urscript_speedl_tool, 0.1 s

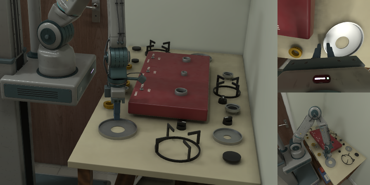R -53 783 1472, 0 100 -1, 10 0 -99, 19. Base. Camera 1627, 1 42 91, 100 -3 0

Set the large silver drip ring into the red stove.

speedl(in_tool([0.001, -0.002, 0.012, 0.00, 0.00, 0.00]), a=5)
rq_move(212)
set_base([0.000, 0.000, 0.00])
